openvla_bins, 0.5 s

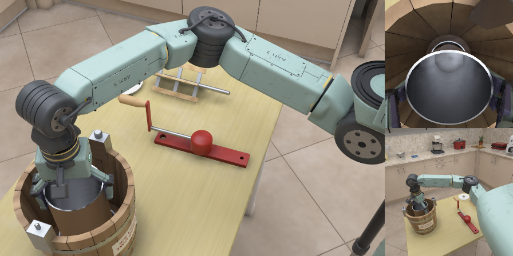R -222 133 840, -1 66 75, -100 6 -7, 109. Base. Camera 887, 0 -66 -75

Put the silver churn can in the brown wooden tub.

128 133 133 128 129 127 206 128 128 128
